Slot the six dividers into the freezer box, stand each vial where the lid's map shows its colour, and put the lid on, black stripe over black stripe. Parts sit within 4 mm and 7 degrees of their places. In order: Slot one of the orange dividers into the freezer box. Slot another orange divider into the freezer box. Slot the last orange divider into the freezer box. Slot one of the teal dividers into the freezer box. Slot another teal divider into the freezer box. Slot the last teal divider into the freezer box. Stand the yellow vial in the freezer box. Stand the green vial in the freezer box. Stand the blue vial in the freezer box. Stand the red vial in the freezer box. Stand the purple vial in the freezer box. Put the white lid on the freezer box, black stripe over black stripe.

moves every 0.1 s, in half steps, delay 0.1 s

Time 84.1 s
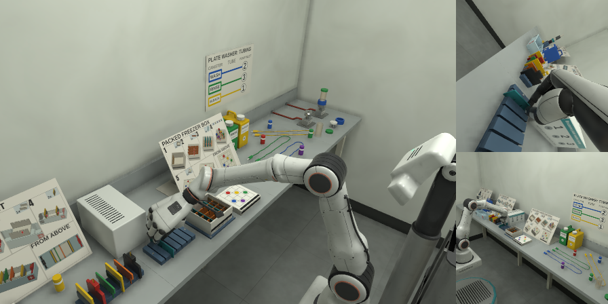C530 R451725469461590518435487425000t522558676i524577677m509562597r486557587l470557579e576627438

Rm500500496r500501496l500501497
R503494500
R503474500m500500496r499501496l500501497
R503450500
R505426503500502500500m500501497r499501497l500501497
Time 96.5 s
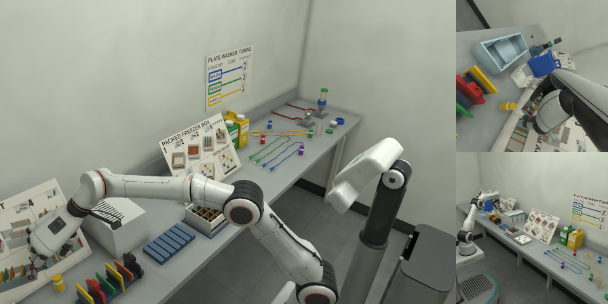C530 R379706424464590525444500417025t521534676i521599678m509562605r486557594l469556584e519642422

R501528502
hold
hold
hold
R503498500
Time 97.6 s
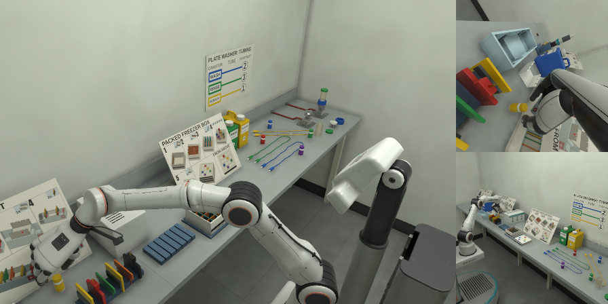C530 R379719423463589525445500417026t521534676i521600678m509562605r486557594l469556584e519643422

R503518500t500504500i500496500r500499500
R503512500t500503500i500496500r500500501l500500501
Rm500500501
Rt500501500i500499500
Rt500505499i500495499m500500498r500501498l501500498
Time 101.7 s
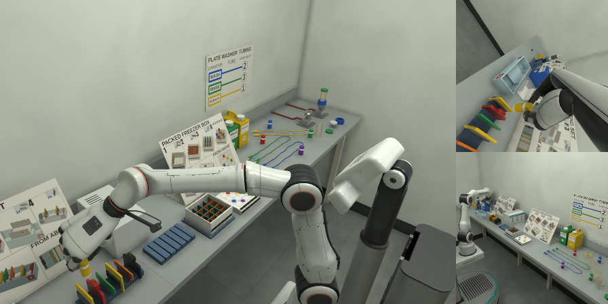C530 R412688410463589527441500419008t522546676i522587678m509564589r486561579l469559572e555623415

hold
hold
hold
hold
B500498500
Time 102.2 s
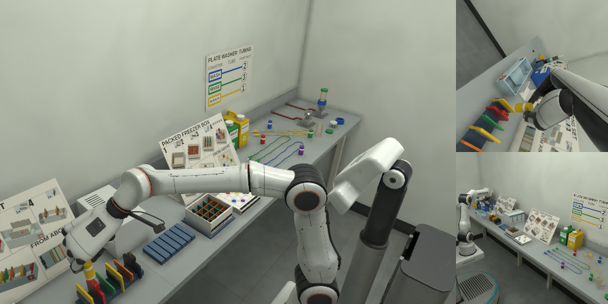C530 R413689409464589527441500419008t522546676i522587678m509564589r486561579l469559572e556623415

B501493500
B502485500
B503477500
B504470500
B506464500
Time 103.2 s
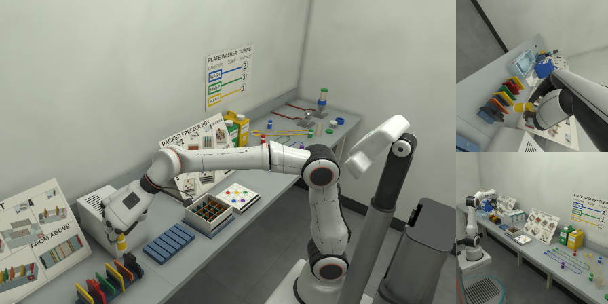C530 R431689439464589527441500419008t522546676i522587678m509564589r486561579l469559572e571623441

B510434499
B510432500
B510429500
B510430499
B510430499
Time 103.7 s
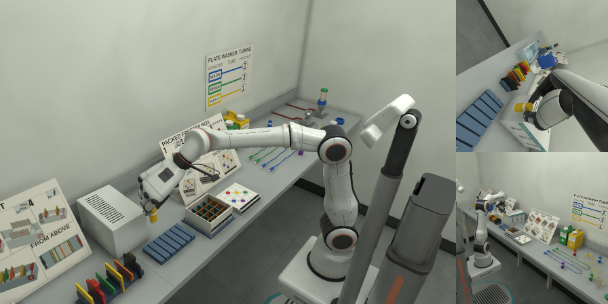C530 R449689471464589527441500419008t522546676i522587678m509564589r486561579l469559572e590623473

B510431500
B510433500
B509435499
B508439499
B508445500
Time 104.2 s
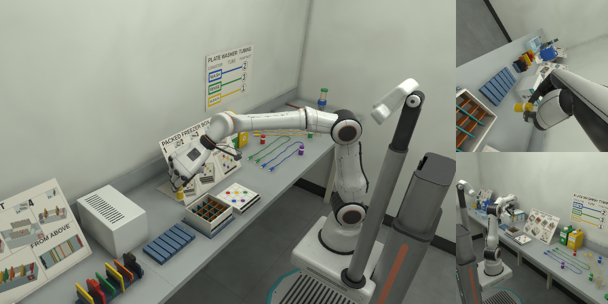C530 R468689504464589527441500419008t522546676i522587678m509564589r486561579l469559572e609623506

B508450500
B507455500
B505461500
B504469500
B503476499
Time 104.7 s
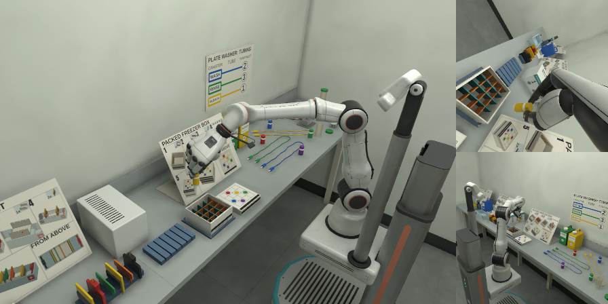C530 R481689525464589527441500419008t522546676i522587678m509564589r486561579l469559572e622623528

B503483499
B501491500
hold
hold
hold
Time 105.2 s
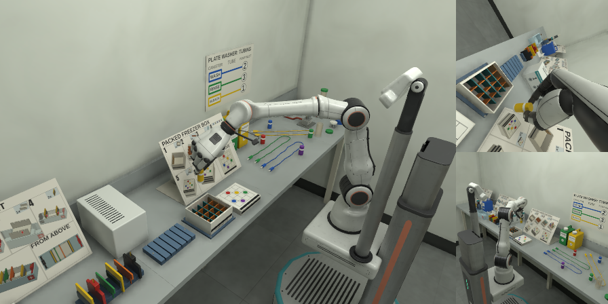C530 R484689530464589527441500419008t522546676i522587678m509564589r486561579l469559572e626623535

hold
R514498486
R525502465500502500500
R535510449
R537520445500504500500
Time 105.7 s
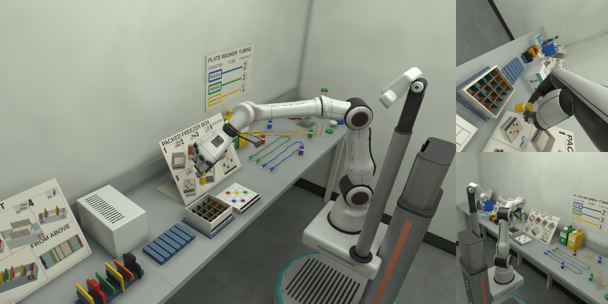C530 R487689525464589527440500420008t522546676i522587678m509564589r486561579l469559572e629622534

R534536453
R525548465498502501500
R513548481498502501500
R506538492
R504522499
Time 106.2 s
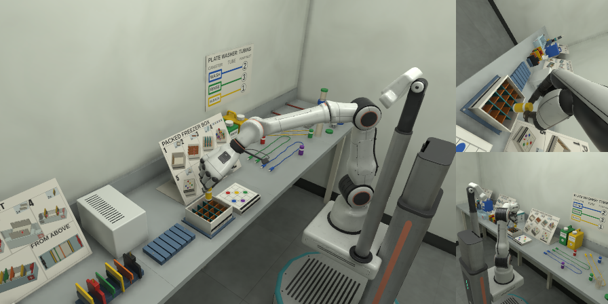C530 R493700516465589528438500422008t522546676i522587678m509564589r486561579l469559572e635621533

R504506502500500500500
hold
hold
R501506504497500503500
R502514509494500502500
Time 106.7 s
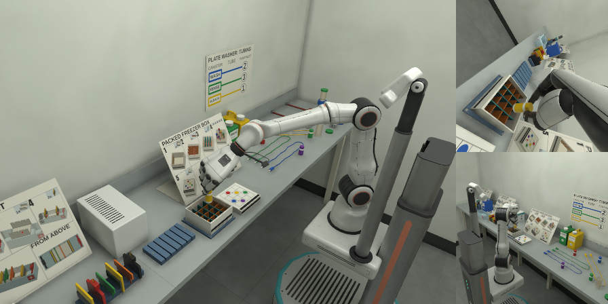C530 R494702516465589528438500422008t522546676i522587678m509564589r486561579l469559572e635621532

R504520507
R503520503498500501500
R503520500
R501518502
R501514502
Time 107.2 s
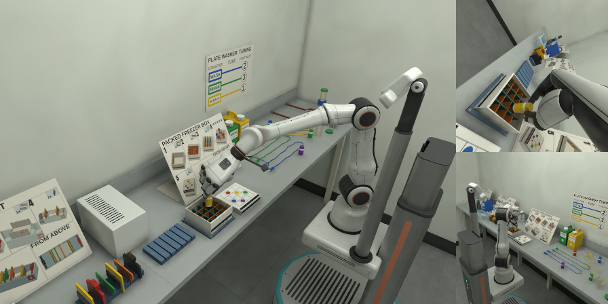C530 R494708517464590526438497422008t522546676i522587678m509564589r486561579l469559572e634621533

R503514500
R503512500
R503510500
hold
hold
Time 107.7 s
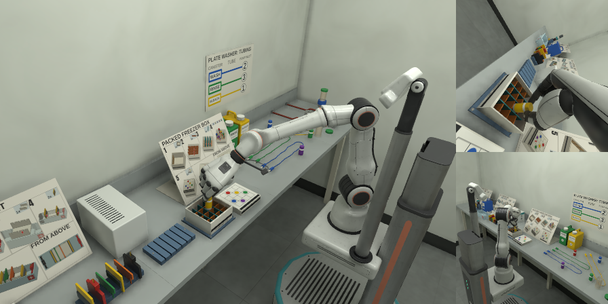C530 R494712517464590526438497422008t522546676i522587678m509564589r486561579l469559572e633621533

hold
R500510500502500499500
R500522500500500497500
R500528500
R501528502
R501524502499500498500
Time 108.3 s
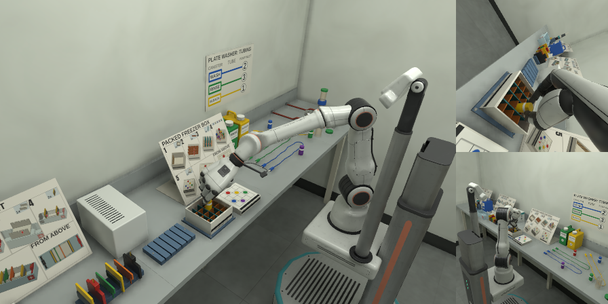C530 R494716516465590526438498422008t522546676i522587678m509564589r486561579l469559572e631622533

R501522502
R501516502
R503508500t500507499i501492498
R503502500t500502499i500497499
Rt500499500i500501500
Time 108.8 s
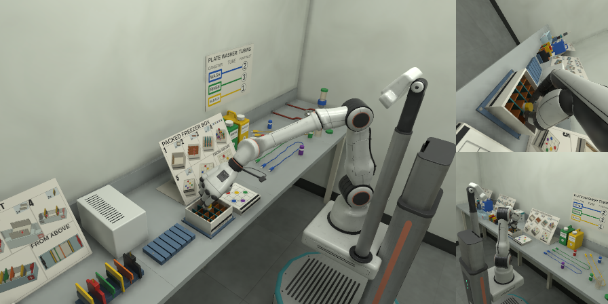C530 R493722516466590526438498422008t522545676i522587678m509564589r486561579l469559572e628622533

Rt500499500i500502500
Rt500499500i500502500
Rt501498500i500502500
R501498502t500495500i499505500m500499502r500499502l500499502
Rm500500503
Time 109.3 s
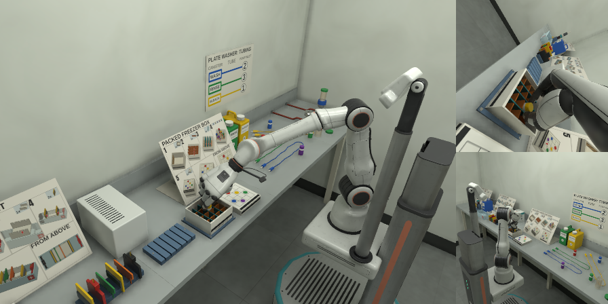C530 R494722516466590526438498422012t521543676i522589678m509564589r486561579l469559572e628622533

Rt500497500m500498510r500497509l501497507
Rm500499506r500498506l501498505
Rm499499511
Rr500498505l501498504
Rm499500507
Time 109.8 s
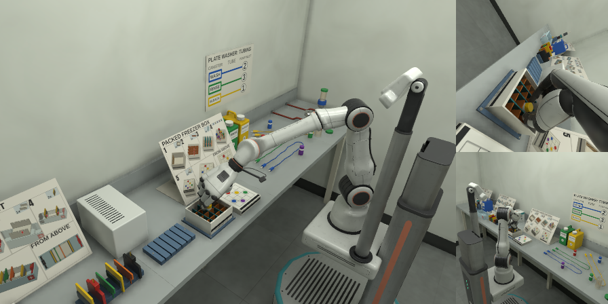C530 R493722516466590525438498422017t522539676i521594678m509562598r486558587l469556579e628622533

Rl501499503
Rm500501502r500500503l500500502
R501494502t500497500i500503500r500501502l500501502
R501474502t500495500i500505500r500501502
R503450503499502498500t500495500m500500501
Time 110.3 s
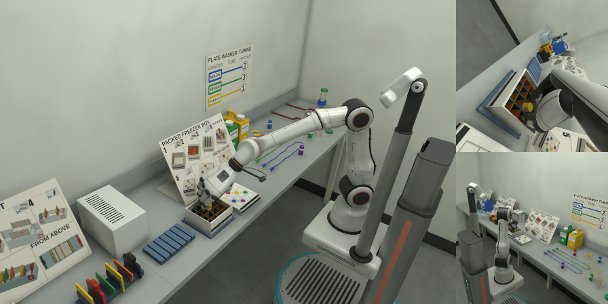C530 R493721517466590525438498422020t522538676i521596678m509562605r486557593l470555584e628622533

R511432519500506500500
R521430543500512500500
R531446571500516500500l500500501
R540468590502516499500
R543488597500516497500
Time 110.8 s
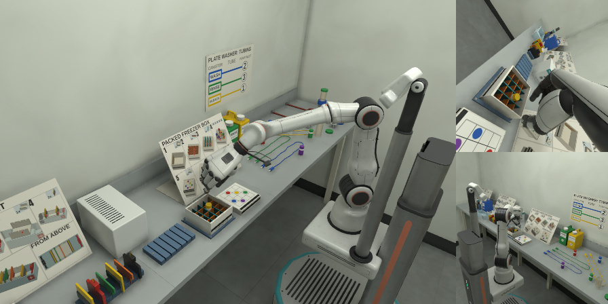C530 R498706528468590528431498428025t521534676i522599678m509562606r486557594l469555585e638620534

R545494599500518497500
R546500600502518499500
R549502600502518499500
R552502601502518499500
R550500599503516497500
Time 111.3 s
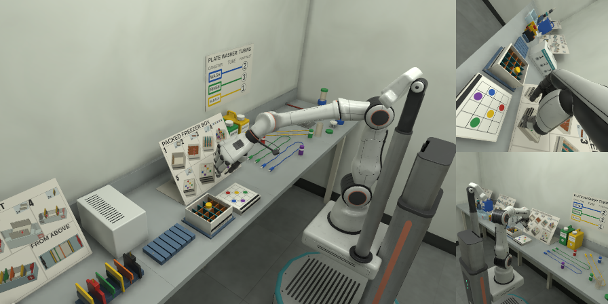C530 R511705554473591532420497440025t521534676i522599678m509562606r486557594l469555585e648620533

R552500598503516497500
R553502596503518497500
R555502598503518497500
R555502595500518497500
R558502595500518497500
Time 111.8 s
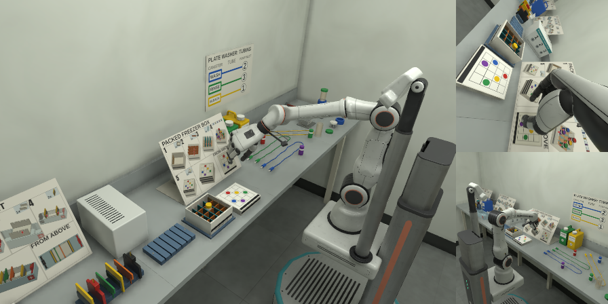C530 R525705580478591536412498452025t521534676i522599678m509562606r486557594l469555585e655620531

R558500595503518497500
R561500593503518497500
R561502590503518497500
R564502590503516497500
R565502592502516496500
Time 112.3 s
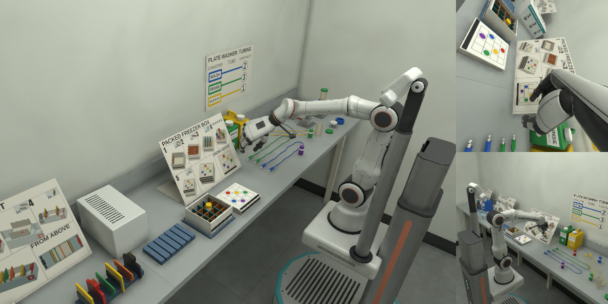C530 R541705605484591539406498467025t521534676i522599678m509562606r486557594l469555585e655620528

R565502589500518497500
R567502588502518499500
R568500586503518497500
R570500585502518496500
R571502584500518497500
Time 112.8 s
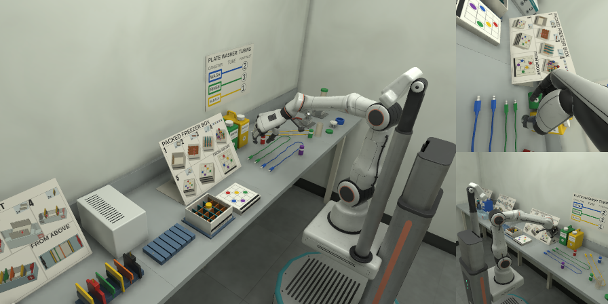C530 R559704628490591541402498481025t521534676i522599678m509562606r486557594l469555585e652620529

R574502584502518499500
R573500580503518497500
R574500581502518496500
R576500580502518496500
R577502579502516499500
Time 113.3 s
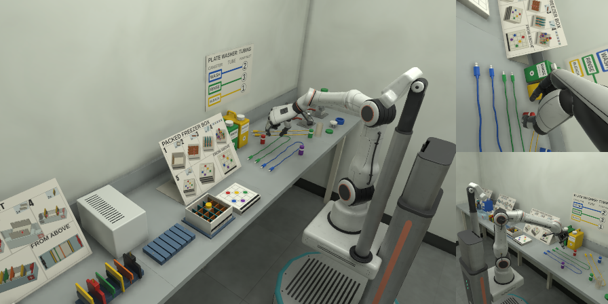C530 R579705650498591541400499497025t521534676i522599678m509562606r486557594l469555585e649620534

R578500576502516499500
R580500576502518499500
R578500573502518499500
R579500572503518497500
R579500572502516496500
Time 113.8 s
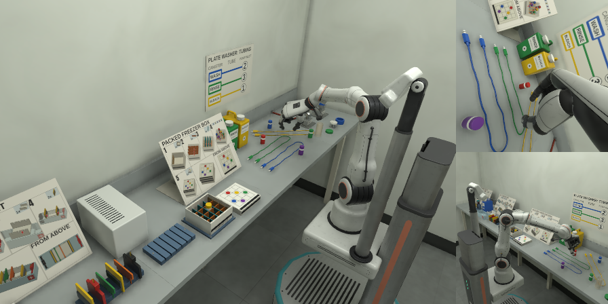C530 R601705671504591541401498513025t521534676i522599678m509562606r486557594l469555585e647621545

R581500570500516497500
R581500570502518499500
R582500569503518497500
R581500568503516497500
R580502566502516499500
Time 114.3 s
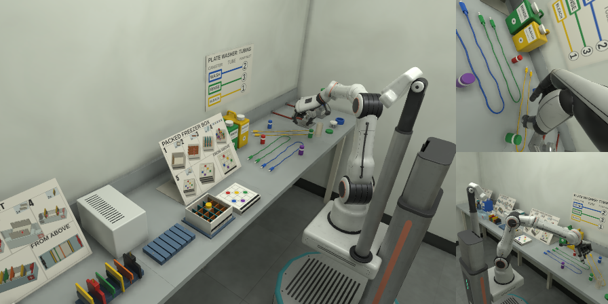C530 R623705690511591539404500528025t521534676i522599678m509562606r486557594l469555585e649623557

R575512560502516499500
R567524551503514497500
R543536532503512497500
R519538516
R505526503503504500500
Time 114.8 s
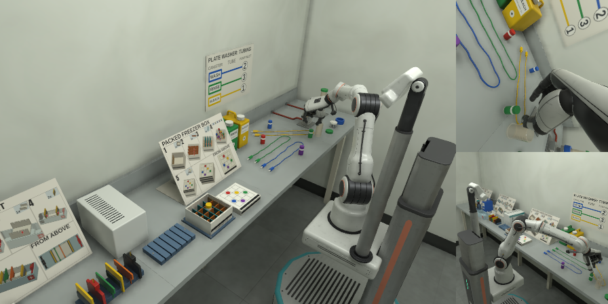C530 R640711703516591537408500539025t521534676i522599678m509562606r486557594l469555585e652627569

R502508499503502500500
hold
hold
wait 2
R497498497
R496498498
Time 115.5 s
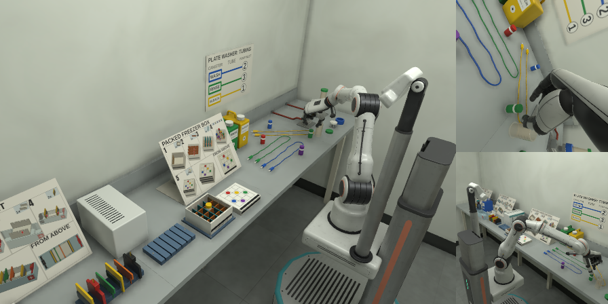C530 R641714703516591538408500540025t521534676i522599678m509562606r486557594l469555585e653628570

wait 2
R500498497
hold
R502506496
R505518490502500499500
R505528490i500498499
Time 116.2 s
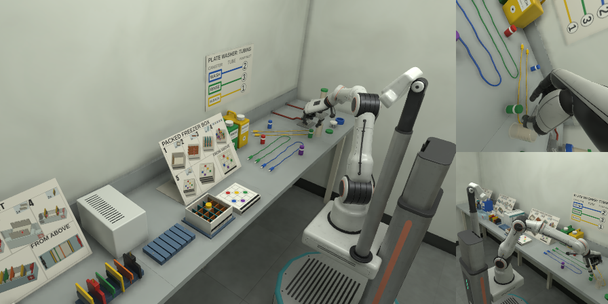C530 R640714703516591538408500540025t521534676i522599678m509562606r486557594l469555585e653628570

R502530493t500504500i500495499m500500498r500500499l501501499
R500526497t500501500i500498500m499500500r499500500l501500500
R500520497t500504500i500497500m499500500
R500512497t500499500i500501500m500500501r500500501
Rt500504499i500497499m500500499r500500499l500500499
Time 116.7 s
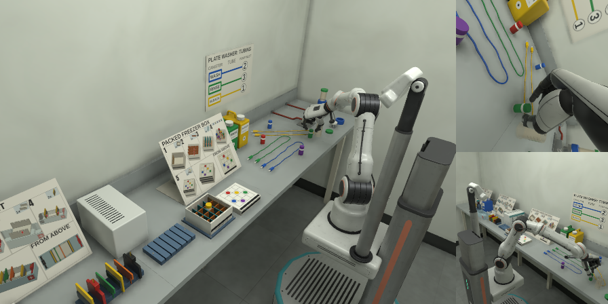C530 R641721702517591539408500540022t522536676i522596678m508562605r486557594l470555585e653628571

R499500498t499501500i499499500m500500501r501500500l500501500
Rt500501500i499500500m500500501
Rt500503500i500498500m500500498r500501498l500500498
Rt500503500i500497500m500501500r499500500l501500500
hold
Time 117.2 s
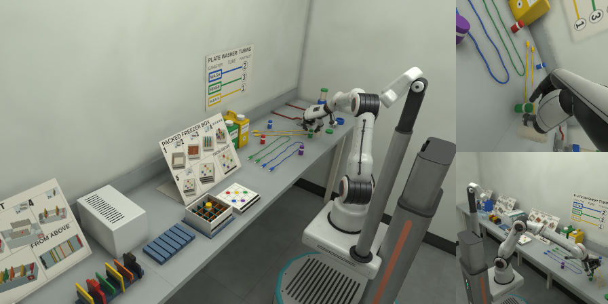C530 R641722702517591539408500540019t521538676i522595678m509562605r486557593l470556584e653628571

Rt500502501i500497501m500500502l500500501
Rt500502500i500497500r500500501
Rt500503500i500496500
Rt500504500i500494500
Rl501500500
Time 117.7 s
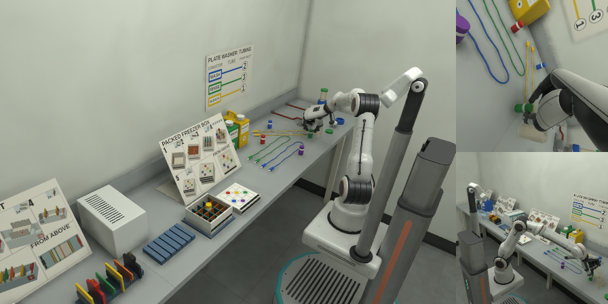C530 R641722702517591539408500540013t522542676i522591678m509562606r486557594l469556585e653628571

Rt500503500i500495500
Rt500501499i500497499
Rt500505498i500494498m500500497r500500498l500500498
Rt500509497i501491497m500499495r500500496l501500496
Rt501511497r500500496
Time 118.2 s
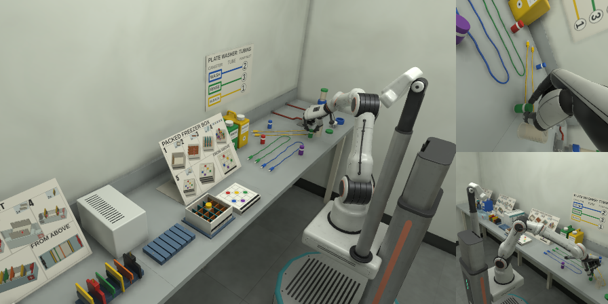C530 R641722702517591539408500540009t522543676i522586678m509562605r486557594l470556584e653628571

Rt501510498m500500495r500500496l501501496
Rm500500495r500500496l501501496
Ri502491497r500501496
Rm500500496r500501496l500501497
R500484497m500500496r500501496l500501497
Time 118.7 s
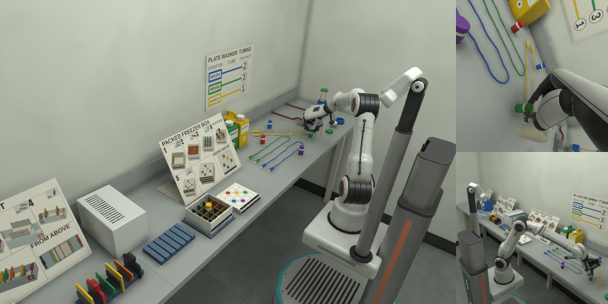C530 R641722702517591539408500540008t522545676i522586678m509562597r486557587l470557578e653628571

R500462497
R493434495m500500496r500501496l500501497
R482416489500502500500
R465412475500504500500m500501497r499502497l500501498
R446420462500504500500
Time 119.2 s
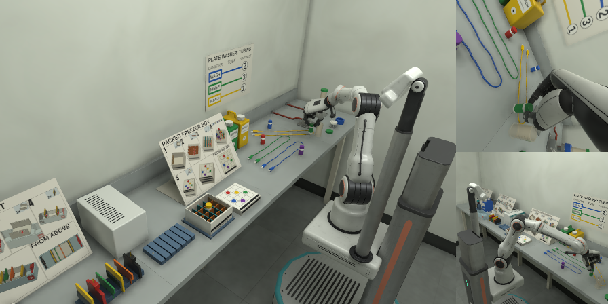C530 R639710701517591539409500541008t522545676i523586678m509562592r486558581l469558574e652626566

R432434451499504498500m500502498r499502499l500501499
R421452444
R416470438500502500500
R414482436500504500500
R415488434
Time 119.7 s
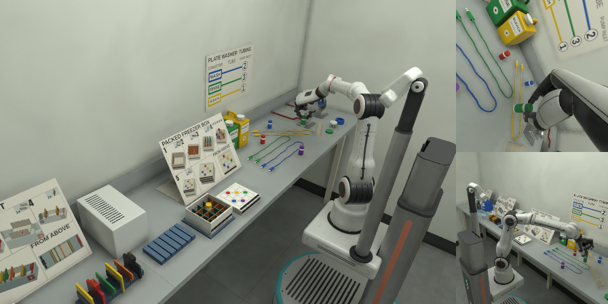C530 R621695688519590538410501544009t522545676i523586678m509564589r485560580l469560572e648622551

R415492431500502503500
R416496429500502503500
R416498429498502501500
R418500428498502501500
R421498426498502501500
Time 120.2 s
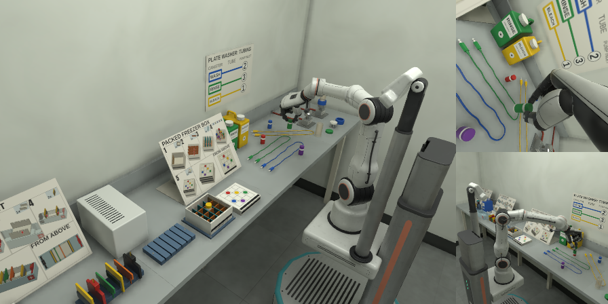C530 R597693670520590538412501547009t522545676i523586678m509564589r485560580l469560572e648620537

R421498423498502501500
R422498424498502501500
R423500421498502501500
R425500422500502503500
R426500419498504504500
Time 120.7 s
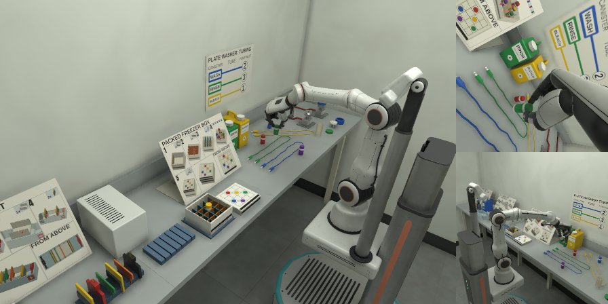C530 R576693649522590537413501549009t522545676i523586678m509564589r485560580l469560572e652620529

R428498419
R430498418498502501500
R433500415497502500500
R435502414497502500500
R436500413498502501500
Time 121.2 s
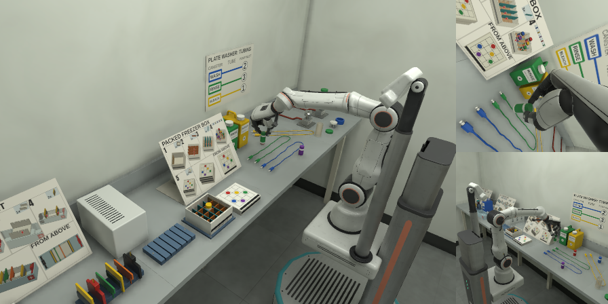C530 R556693627522590537414500552009t522545676i523586678m509564589r485560580l469560572e655620529

R436500410497504503500
R440498412
R441500409497502500500t502510498i500492498r500501499
R444500406497502500500
R445500405497504500500
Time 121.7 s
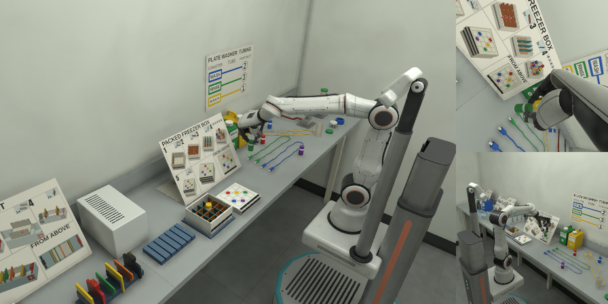C530 R539693603523590536416500554009t522545676i523586678m509564589r485560580l469560572e652620532

R449500407
R452500407497502500500
R454500405497502500500
R455500401497502500500
R457500400497504500500
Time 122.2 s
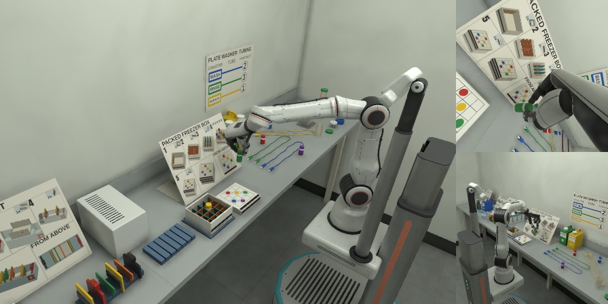C530 R525693576524590535418500557008t523546676i522587678m509564589r486561579l469560572e642620534

R460500400t500508497i502490497
R461500402497502500500
R464500402499502498500
R467500399499504498500
R468500398
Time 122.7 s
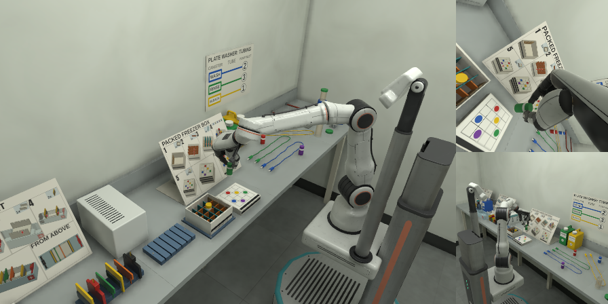C530 R513693549525590535419500559009t523545676i523586678m509564589r486561579l469560572e628622529

R470502400498502501500
R472510406497502500500
R477522414497504500500
R484536435
R493544464
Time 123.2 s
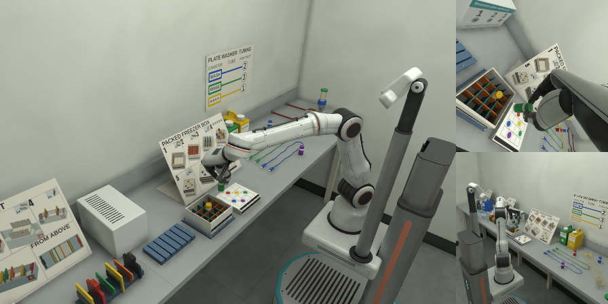C530 R505696522526591533421500562009t523545676i523586678m509564589r486561579l469560572e614628520

R498534488
R502516499
hold
hold
hold
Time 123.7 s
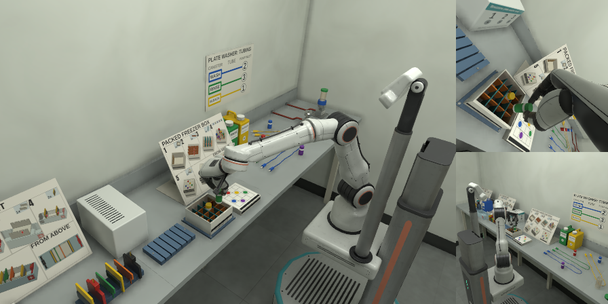C530 R503703517526591533422500562009t523545676i523586678m509564589r486561579l469560572e611630518

hold
hold
R504498505
hold
Rt499509498
hold
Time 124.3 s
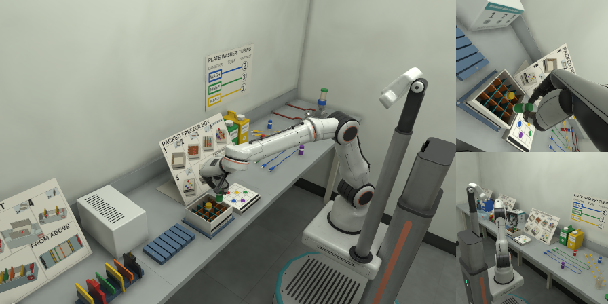C530 R504703517526591533422500562009t523545676i523586678m509564589r486561579l469560572e612629518

hold
R506504500504502499500
R506512500506502498500
R504518499
R501518502503500500500
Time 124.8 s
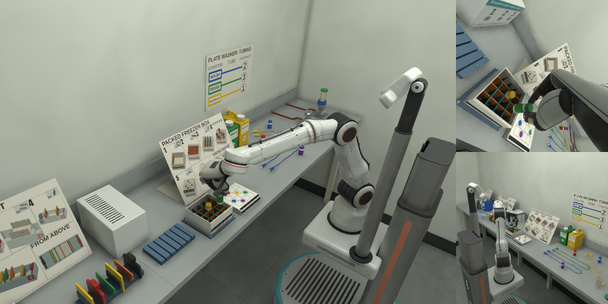C530 R504705517527590535422499563009t521545676i523586678m509564589r486561579l469560572e611630517

R503518503
R504518502
R504516502
R501514502
R501510502
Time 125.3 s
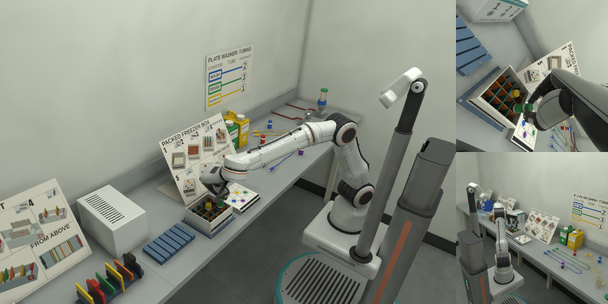C530 R505710518527589536422499563009t521545676i523586678m509564589r486561579l469560572e610630517

R501508502
R501504502
hold
hold
R503510500
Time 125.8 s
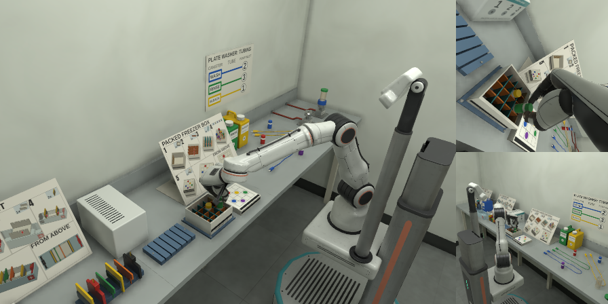C530 R504712518527589536422499563009t521545676i523586678m509564589r486561579l469560572e610631517

R503520500498500501500
R503528503
R503526503498500504500
R501526502
R503522500
